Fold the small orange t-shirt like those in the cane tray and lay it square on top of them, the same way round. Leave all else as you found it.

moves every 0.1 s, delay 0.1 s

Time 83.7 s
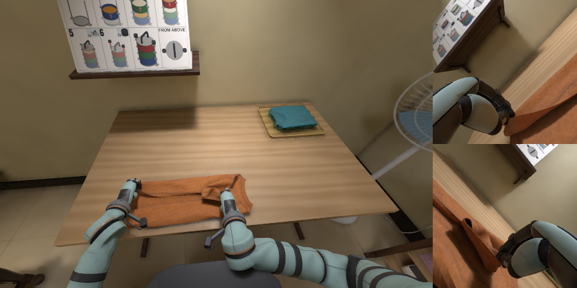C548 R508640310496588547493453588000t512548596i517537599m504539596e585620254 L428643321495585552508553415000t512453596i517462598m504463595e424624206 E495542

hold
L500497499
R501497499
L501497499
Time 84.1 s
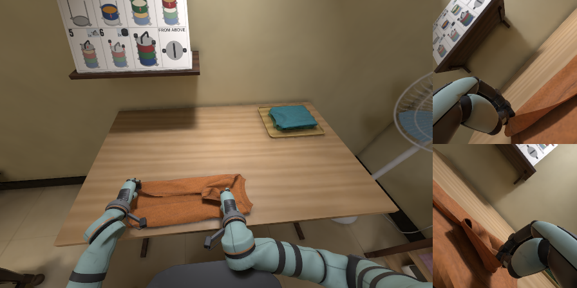C548 R508640310496588547493453588000t512548596i517537599m504539596e584620254 L428642321495585552508553415000t512453596i517462598m504463595e424624206 E495542

L501497499
R500497499 L500496499
R500496499 L500496498
R500494498 L500494498
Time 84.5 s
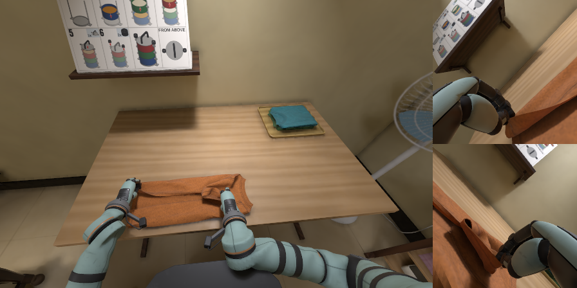C548 R508639310496588547493453588000t512548596i517537599m504539596e584620254 L428642321495585552508553415000t512453596i517462598m504463595e423624206 E495542

R501492498 L501492498
R501489498 L501489498
R500486498 L500485498
R500482499 L500482499
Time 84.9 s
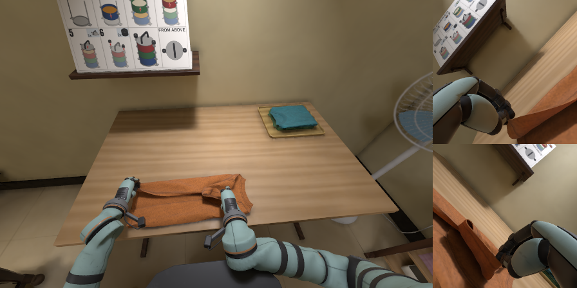C548 R508636309496588547493453588000t512548596i517537599m504539596e584621253 L428638321495585552508553415000t512453596i517462598m504463595e423624206 E495542

R500480500e496500503 L500480500
R500481500e496500504 L500481501
R500484501e495500503 L500483501
R500489501 L501489500t500530508
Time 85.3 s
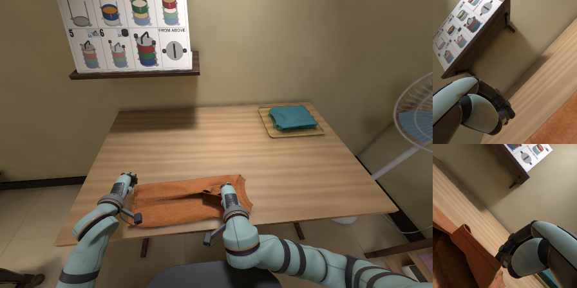C548 R508628310496588547493453588000t512548596i517537599m504539596e582621254 L428631321495585552508553415000t512453596i517462598m504463595e422624208 E495542

Li502477508
R501498499 Lt499530507m498482509
Li503476509
Lt498530507
Lt498529506i504475509m497481510
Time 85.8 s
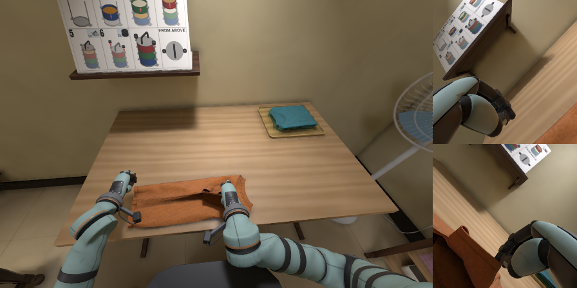C548 R508627310496588547493453588000t512548596i517537599m504539596e581621254 L428629321495585552508553415000t512454595i517464599m504463594e422624208 E495542

Li504475509
L500498499t497524506i504482507m497483510
Lt498515502i500492501m499485505
Lt500513501i499491499m500485502
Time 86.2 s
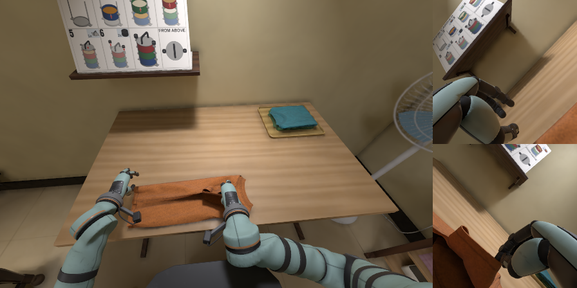C548 R508627310496588547493453588000t512548596i517537599m504539596e582621254 L428629321495585552508553415023t510479601i522440609m501446604e422624208 E495542

Lt501516501i499484498m501481501
Lt502518501i499482498m501481499
Lt502518501i499482498m501482499
Lt502516500i498485497m501483500
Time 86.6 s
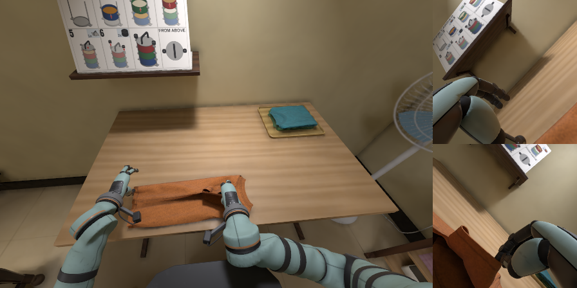C548 R508627310496588547493453588000t512548596i517537599m504539596e582621254 L428629321495585552508553415060t511497603i520423607m502424606e421624208 E495542

hold
Lm501494500
Lt500503500
Lt501501500i499497499
hold
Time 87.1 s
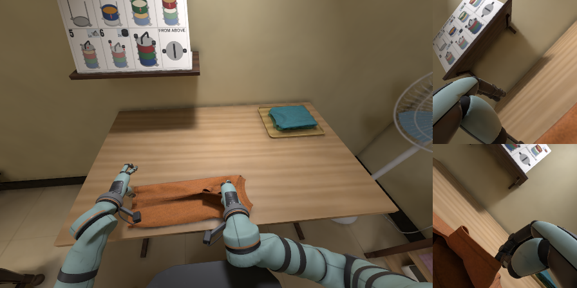C548 R508627310496588547493453588000t512548596i517537599m504539596e582621254 L428629321495585552508553415080t512511603i518414605m503410606e421624208 E495542

hold
hold
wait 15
R500501498499500500500 L500499500498500500500t500491502i500503501m500503500
R500504496498500500500 L500499501495500500500t500486502i500508501m500508500e492500508
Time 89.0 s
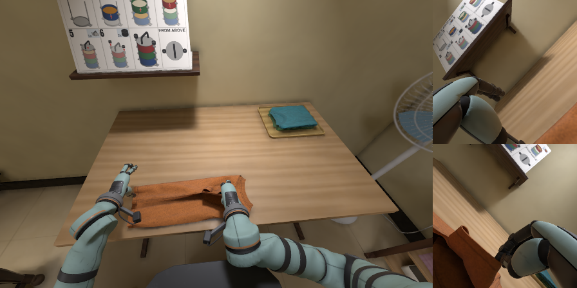C548 R508627310496588547493453588000t512548596i517537599m504539596e582621254 L428629321495585552508553415080t513510603i517412604m503410606e421624208 E495542

R500505496497500500500 L500499501494500500500t500483502i500512501m500512500e492500510
R500505496497500500500 L500499501494500499500t500487500m500511500
R501505496497500500500 L499498501494500499500t500490500m500511500
R501505496497500499500 L500498501494500500500t500490500i500506499m500511500
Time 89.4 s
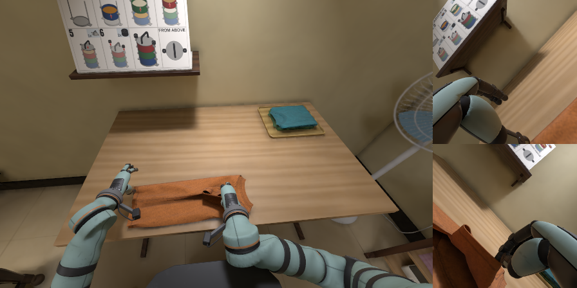C548 R508629309496590543493457590000t512548596i517537599m504539596e581622253 L428630322496589545508545411059t513494605i517424607m503421606e419624212 E495542

R500504496497500499500 L500499500494500500500t500487500i500509500m500512500
R500504497498500500500 L500499501494500500500t500487500i500510500m500512500
R500504497498500500500 L499500501494500499500t500489500i500510500m500513500
R501504497497500500500 L500499501494500499500t500496499i500512499m500513499
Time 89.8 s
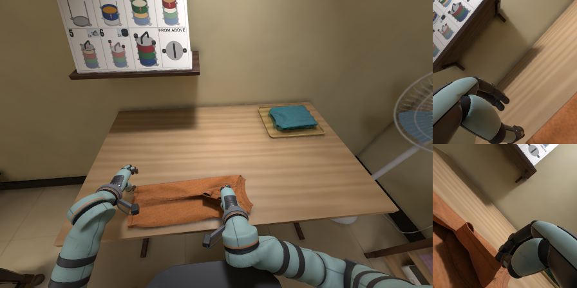C548 R508632307497592540492460591000t512548596i517537599m504539596e581622252 L427630322496593537508537407035t513481605i517432606m503435606e418624217 E495542

R501504497497500500500 L500499501494500500500t500496499i500513499m500506499
R500504497498500500500 L500499501494500500500t500497500i500506500m500505500
R500503498498500500500 L500500501494500499500t500498500i500505500m500502500
R501503498498500500500 L500500501494500499500
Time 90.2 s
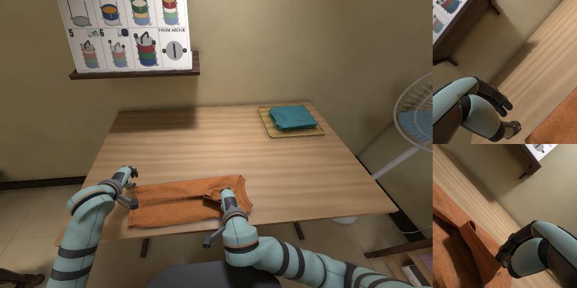C548 R508634306497593536492464593000t512548596i517537599m504539596e581622250 L427631323497596528508528404017t513475604i517445605m503446605e418624222 E495542

R501503497498500500500 L499499501494500500500t501486495i500511497m500506498
R501503497498500500500 L499499501494500500500t500495499i500503499m500502499
R500503498498500500500e500499502 L500499501494500499500t499502500i500499500m500499500
R500503498497500499500 L500499501494500499500t499507502
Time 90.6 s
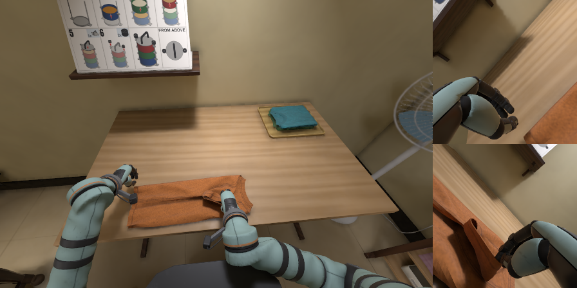C548 R508636305497594533492467594000t512548596i517537599m504539596e581623249 L427631323498598519509519402003t514467602i517452604m503450604e418624227 E495542

R501502498 L500500501494500500500m500498501
R501502498498500500500 L500500501494500500500
R501503498498500500500 L500499501494500499500
R500503498498500500500 L500499501494500499500
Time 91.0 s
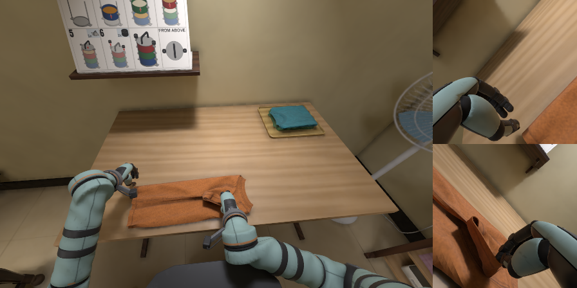C548 R508638305498596529492470595000t512548596i517537599m504539596e581623249 L427632324499600510509510401013t513473604i517448605m503447605e419624232 E495542

R500502499498500500500 L500500501494500500500
R501501499498500500500 L499500501495500500500
R501500498498500500500 L500499500497500500500
hold
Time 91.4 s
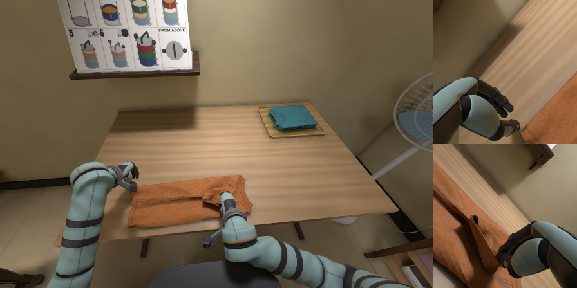C548 R508640304498596526492474596000t512548596i517537599m504539596e580623249 L426633324500600501509501400013t513473604i517448605m503447605e420624236 E495542

R500499499
hold
hold
L500499499
L500505499
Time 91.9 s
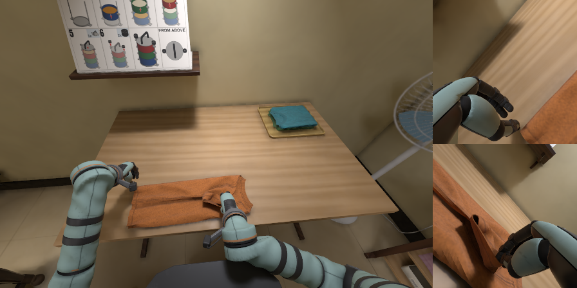C548 R508640304498597525492475596000t512548596i517537599m504539596e580623249 L427632324500600500509500400013t513473604i517448605m503447605e420623237 E495542

R501498497 L499511498
L499513497
R500499497 L500513497
R500499497 L500510498
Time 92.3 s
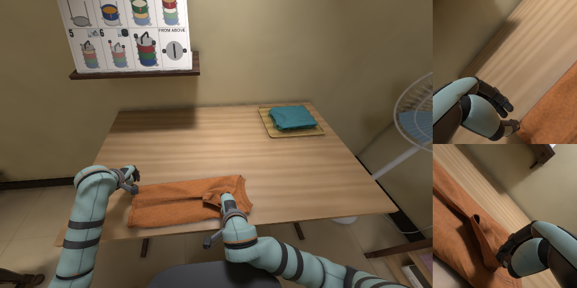C548 R508640304498597525492474596000t512548596i517537599m504539596e580623248 L426638324500600500509500400013t513473604i517448605m503447605e419624234 E495542

R501499497 L500508499
R501499497 L500507500
L500505500
R500499498 L500504501
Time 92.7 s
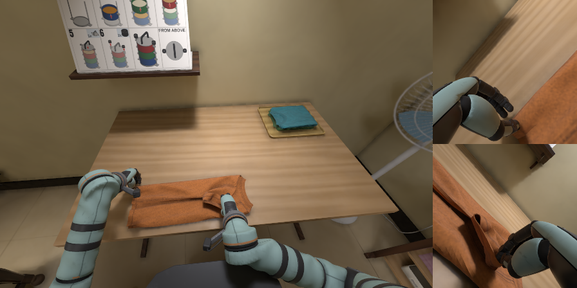C548 R508640303498597525492474596000t512548596i517537599m504539596e580623248 L426642324500600500509500400013t513473604i517448605m503447605e419624232 E495542

R500499497m499518508 L500503502
R501499497 L500503503
R501499497 L500503503
L500502503
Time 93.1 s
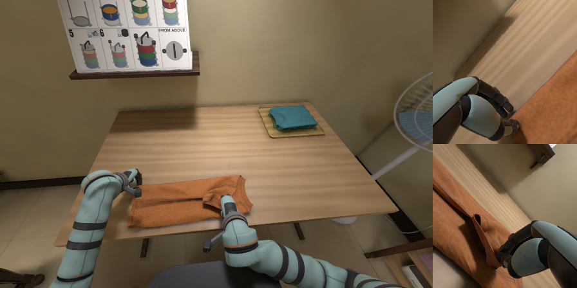C548 R508640302498597525492474596000t512548596i517537599m504539595e580623247 L426644325500600500509500400013t513473604i517448605m503447605e419624233 E495542

R500499497 L501501503
R501499497 L501501502
R501499497 L500501502
hold
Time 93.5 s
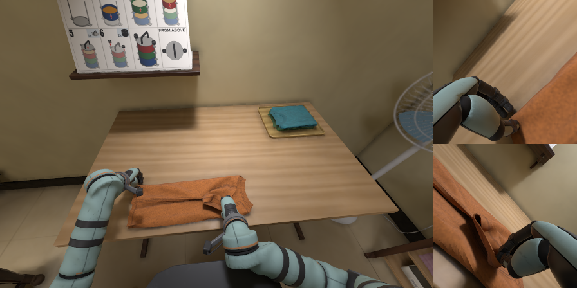C548 R508640301498597525492474596000t512548596i517537599m504539595e580623246 L426645326500600500509500400013t513473604i517448605m503447605e419624234 E495542

R500499497 L500499500
L501497500
R501498497 L502495500
R501498497 L503491499
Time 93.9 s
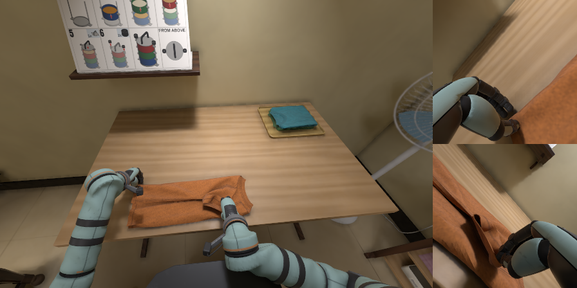C548 R508640300498597525492474596000t512548596i517537599m504539595e580623246 L426645327500600500509500400013t513473604i517448605m503447605e419624234 E495542

R501499497 L504488498
R500499497 L505485498
R500499497 L506483498
L504488498
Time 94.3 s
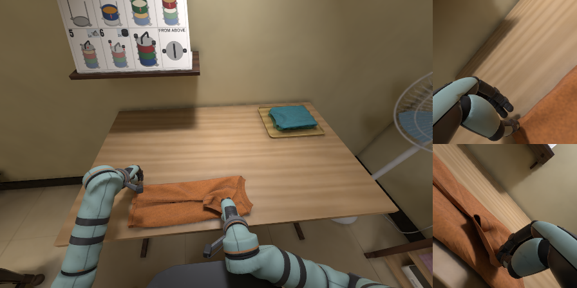C548 R508640299498597525492474596000t512548596i517537599m504539595e581623245 L428640327500600500509500400013t513473604i517448605m503447605e420624235 E495542

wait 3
Rt502485508
Rt501473508
Rt500466509
Rt499462510
Rt499461510
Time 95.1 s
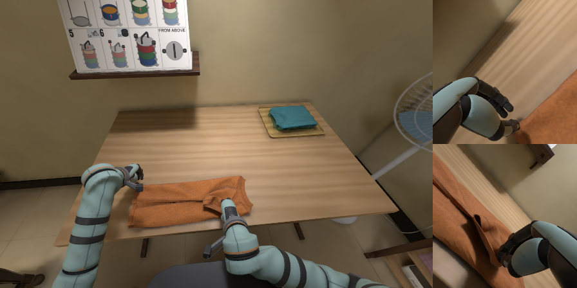C548 R508640299498597525492474596000t512547597i517538599m504540596e581623245 L428638326500600500509500400013t513473604i517448605m503447605e421624236 E495542

hold
Rt499461509
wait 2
R500498502501500500500
R500498505e501498509
R500498507501500500500e501498510
R500498507
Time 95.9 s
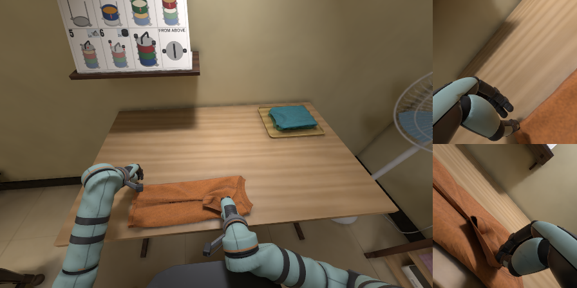C548 R508640301498596526492474596000t512547598i517538599m504541596e581623246 L428638326500600500509500400013t513473604i517448605m503447605e421624236 E495542

R499498506501500500500
R499498506
R500498506501500500500
R500498506
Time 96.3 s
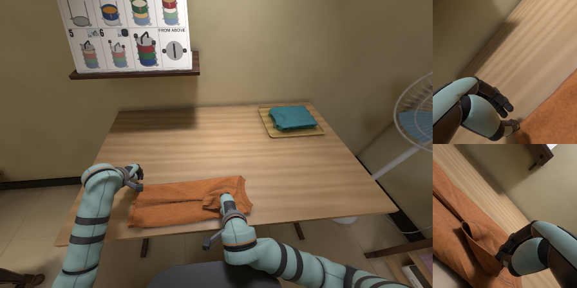C548 R508640304498596527492473596000t512547598i517538599m504541596e580623249 L428638326500600500509500400013t513473604i517448605m503447605e421624236 E495542

R500498506501500500500
R499498506
R499498507501500501500
R499498506
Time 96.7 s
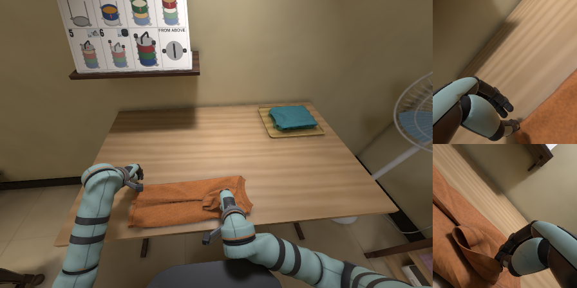C548 R507639307498596528492472596000t512547598i517538599m504541596e580623251 L428638326500600500509500400013t513473604i517448605m503447605e421624236 E495542

R500497506501500500500
R500497506502500500500
R499498506
R499498506
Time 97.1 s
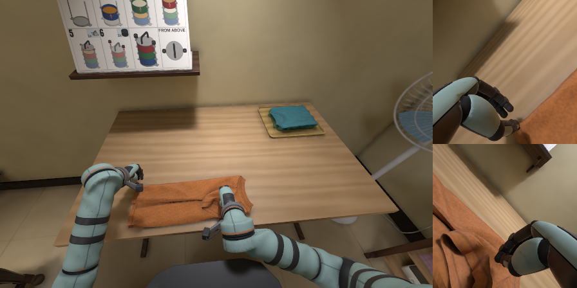C548 R507639310497595530492470595000t512547598i517538599m504541596e580622253 L428638326500600500509500400013t513473604i517448605m503447605e421624236 E495542

hold
hold
hold
R498493500498500500500t501478506i501515506m499513509 L504495496t500504500i500496500m500497500
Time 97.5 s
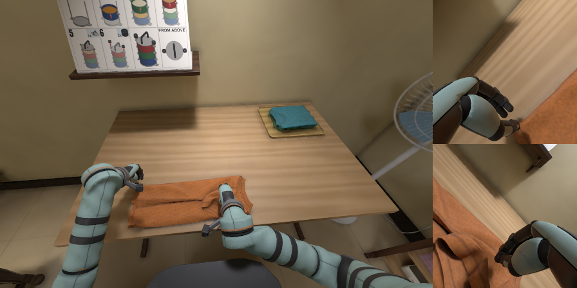C548 R507639311497595530492470595000t512547598i517538599m504541596e579622254 L428638326500600500509500400013t513473604i517448605m503447605e421624236 E495542

R496488501496500499500t500472506i502521507m499517509e489502505 L507493492t500509500i500491500m500491500
R494486500495500499500t500466506i502525507m498522509 L507492491t500514500i500486500m500486500
R494486500494500500500t499462506i503532508m498529510 L507492491t500512500i500488500m500488500
R494487500494500500500t498457506i503538508m497534510 L507492491t500508500
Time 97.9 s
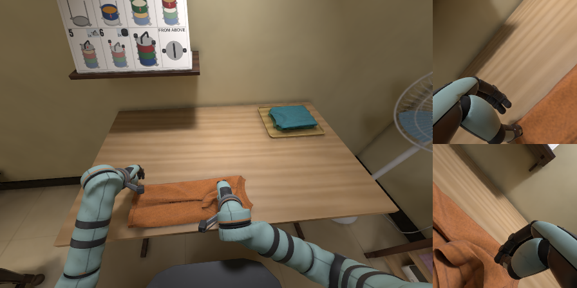C548 R505634312498597524492476597000t512546596i517537598m504539595e575623255 L431636323500600500509500400033t512483604i517438605m503437605e422624235 E495542

R493489500495500499500t496453506i505541509m497540511 L507493491
R493491500495500499500t496449506i506548507m497545511 L506494492e499500497
R493493500495500500500t496446506m496544512 L505496492e495499497
R492496500496500500500t501462499i502536497m500527502 L505497492e497500496
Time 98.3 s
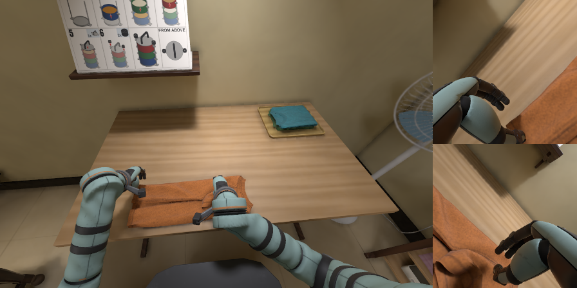C548 R502630312499599516492484598043t508514604i521568608m501572606e566624255 L433634320500600500509500400043t512488604i517433605m503433605e424625233 E495542

R492497500497500500500t502485498i498513497m502512499 L505497493e500501496
R492497500498500500500t503494500i497506498 L505497493e498500497
R491497500498500500500t502498501 L505497493e496499497
R491498499498500500500i498500500 L505497493e498499496
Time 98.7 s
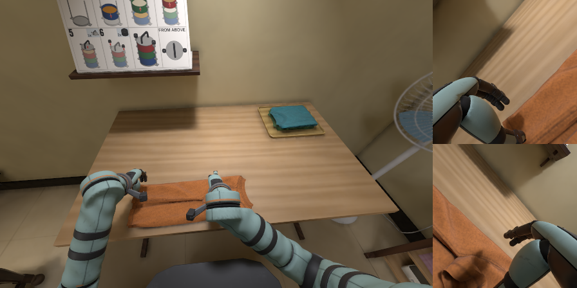C549 R498630312499599511492489599080t510490602i520589604m502589606e560624255 L435633317500600500509500400043t512489604i517433605m503433605e423625231 E495542

R491498499498500500500t501499500 L504498493e501500496
R490498499498500500500 L504498493e502501496
R490498500498500500500 L505498493
R490498500498500500500 L505498493
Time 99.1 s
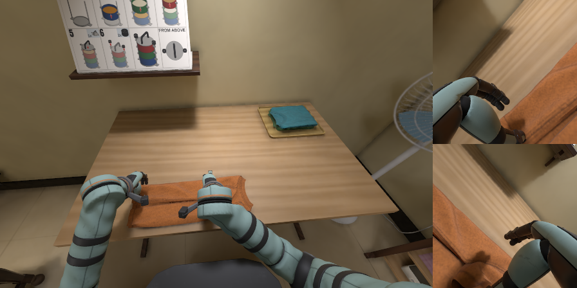C548 R494629312499600508492492599080t512489603i519589604m503590606e555624256 L437633314500600500509500400043t512489604i517433605m503433605e423625229 E495542

R490498499498500500500t501500501i499500500m501500499 L504498493
R489498499498500500500e490497506 L503498494
R488498499498500500500e491496510 L503498494
R488498500498500500500e491496509 L503498494
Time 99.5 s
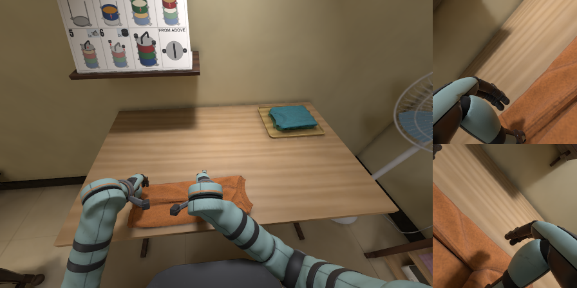C548 R489629312500600504492496600080t512489603i518589604m503590605e549623257 L439633312500600500509500400043t512489604i517433605m503433605e424625227 E495542

R488498500498500500500e491495508 L503498495
R488499499497500500500e491495508 L503498495
R489498499e492495508 L503499495
R493498499499500500500 L502499496
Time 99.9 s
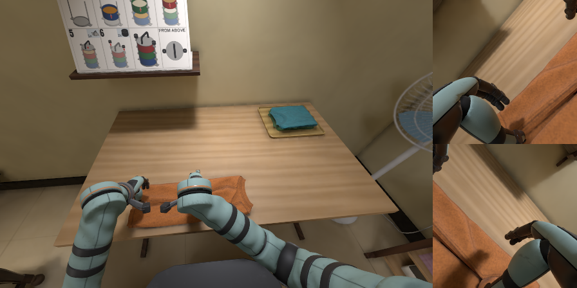C548 R483629312500600500492500600080t513489603i518589604m504590605e545621261 L440632310500600500509500400043t512489604i517433605m503433605e424626226 E495542

hold
hold
hold
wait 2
R501500500
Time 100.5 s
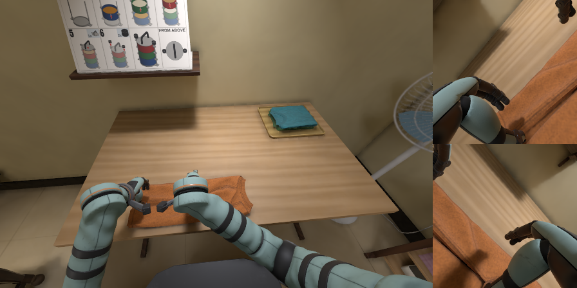C548 R482629312500600500492500600080t513489603i518589604m504590605e543620262 L440633309500600500509500400043t512489604i517433605m503433605e425626225 E495542

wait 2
R501498499
hold
R501499499t500508501i500497501m500497500 Li500501500m500501500
R502504500t500513501i500492501m500491500e506500505 L500502499
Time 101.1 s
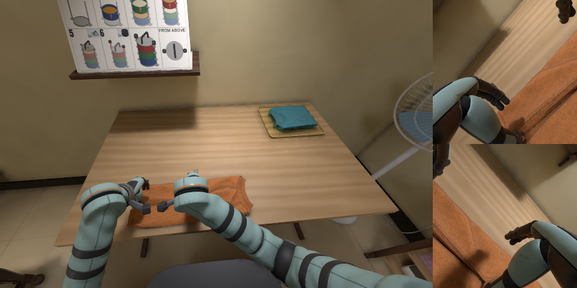C548 R482629312500600500492500600080t513489603i518589604m504590605e544620262 L440633309500600500509500400043t512489604i517433605m503433605e425626225 E495542

R502508500t500516501i500489501m500487500e511499508 L498505499
R502510500t500513500i500488500m500487500e512499509 L498507499t500499500
R503510500t500511500i500489500m500488500e512499508 L498507498
R503509500i500489500m500489500e510499506 L498506498
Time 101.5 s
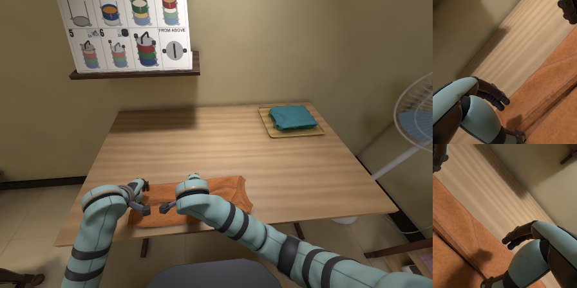C548 R482633313500600500492500600057t513506604i518576605m504576605e547620264 L439635309500600500509500400042t512489604i517433605m503433605e423625223 E495542

R502508500t500507500i500497500m500498500e507499503 L498505498
R502508500t501520497i500490499m500495499 L499506498
R502508500t500501500i500497500m500497500 L499506499
R502507500t501510498i500491499m500494499 L499505499
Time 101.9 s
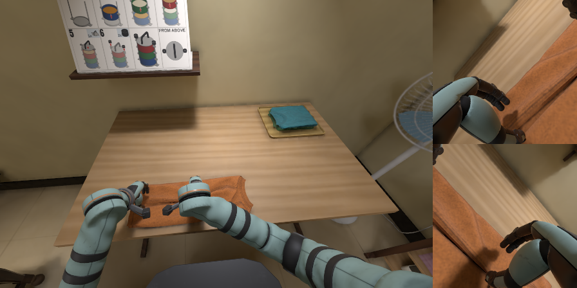C548 R483638313500600500492500600035t513520604i518566605m504569605e551620266 L438639309500600500509500400042t512488604i517433605m503433605e421625221 E495542

R501507500t499491501i500502500m500499501 L499505499
R501506499 L500505499
R501505499 L500504499
R501505499 L501504499
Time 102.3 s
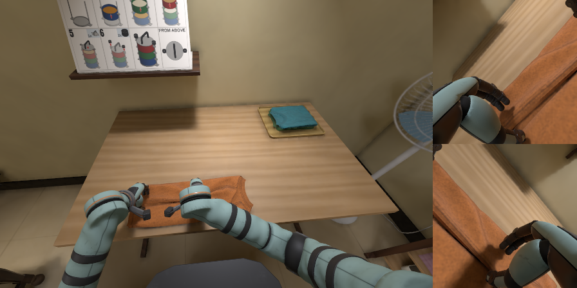C548 R483641313500600500492500600039t512515604i518566605m504567605e552620266 L437642309500600500509500400042t512488604i517433605m503433605e420625220 E495542

R501505499 L501504499
R501504499 L501503499
R501504499 L501503499
R501503499 L500503499
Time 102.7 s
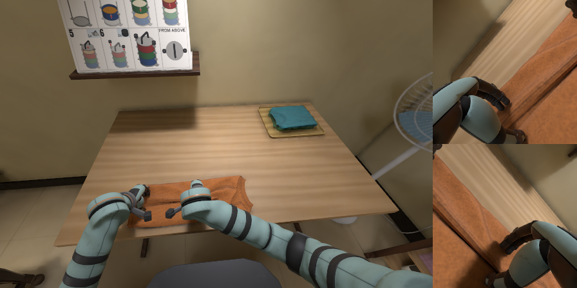C548 R483644313500600500492500600041t512513604i518567605m504567605e554620266 L437644309500600500509500400042t512488604i517433605m503433605e420625219 E495542

R500503499 L500503499
R500503500 L501503499
R501502500 L501503500
R501502499 L500502500
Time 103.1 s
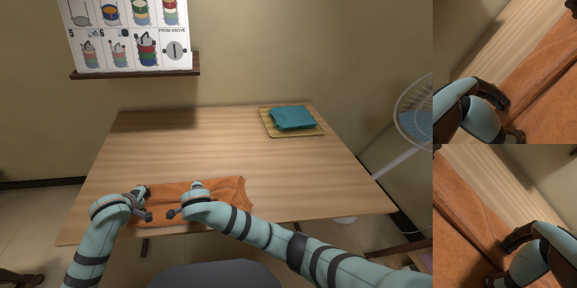C548 R483646313500600500492500600041t512513604i518567605m504567605e554620266 L437646309500600500509500400042t512488604i517433605m503433605e420624218 E495542

R501502499 L500502499
hold
R500501499t501499500
Li500500501
hold
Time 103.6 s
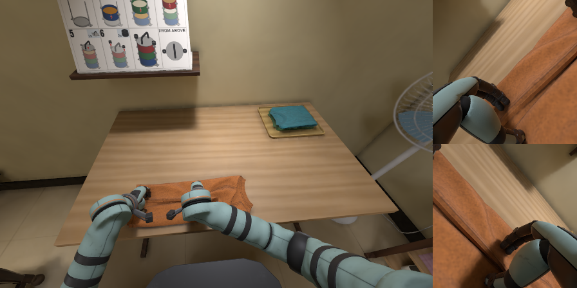C548 R483646313500600500492500600042t512512604i518567605m504567605e554620267 L437647309500600500509500400042t512488604i517434605m503433605e419624218 E495542

Li501500501
R501501500t500493500i500506500m499507500 L501500500t501507500i501493500m500493500
R500501501t500486500i500513500m499514500 L500500502t501514500i501486499m501486499
R500500502t501481499i500518499m499519499 L500500503t501519499i500481498m501481499
R500500503t501483499i500517499m500519500 L500500503t500517499i500483498m501483499
